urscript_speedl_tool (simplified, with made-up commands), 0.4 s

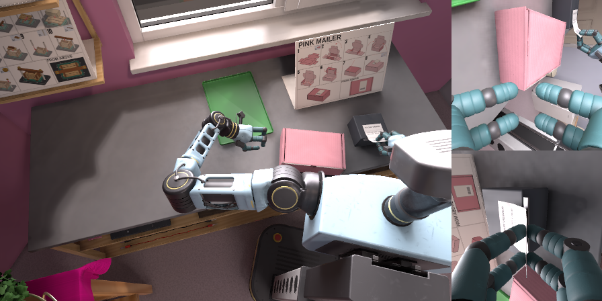R 596 1064 529, -8 78 62, 10 63 -77, 0, tips 19 -6 130, 19 6 130, -19 5 129, -19 -7 130. L 134 1041 510, 82 56 -7, 56 -83 -6, 15, tips 19 16 109, 19 -16 109, -19 -16 109, -19 16 109. Base. Camera 1956, -1 91 42, 100 1 0

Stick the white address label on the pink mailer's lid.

right: speedl(in_tool([0.001, -0.078, -0.123, -0.25, 0.00, 0.01]), a=5)
right: rq_move(255)
right: set_thumb([0.000, 0.000, 0.000])
right: set_index([0.000, 0.000, 0.000])
right: set_middle([0.000, 0.000, 0.000])
right: set_ring([0.000, 0.000, 0.000])
left: speedl(in_tool([0.000, 0.000, 0.000, 0.00, 0.00, 0.00]), a=5)
left: rq_move(221)
left: set_thumb([0.000, 0.000, 0.000])
left: set_index([0.000, 0.000, 0.000])
left: set_middle([0.000, 0.000, 0.000])
left: set_ring([0.000, 0.000, 0.000])
set_base([0.000, 0.000, 0.000])
